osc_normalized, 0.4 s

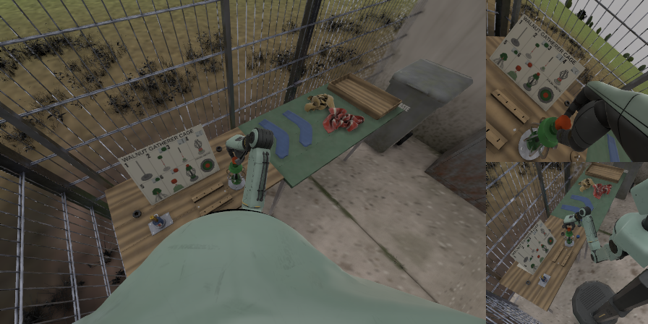R 582 -24 242, 0 1 -100, 81 58 0, 13, tips 19 33 148, 21 77 150, 8 54 76, -14 51 68. Base. Camera 101 -8 929, 55 -6 -83, -10 -99 0

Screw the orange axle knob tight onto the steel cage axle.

[-0.002, 0.003, -0.021, 0.038, -0.040, 0.000, 0.99, 0.000, 0.000, 0.000, 0.000, 0.000, 0.000, 0.000, 0.000, 0.000, 0.000, 0.000, 0.000, 0.000, 0.000, 0.000]
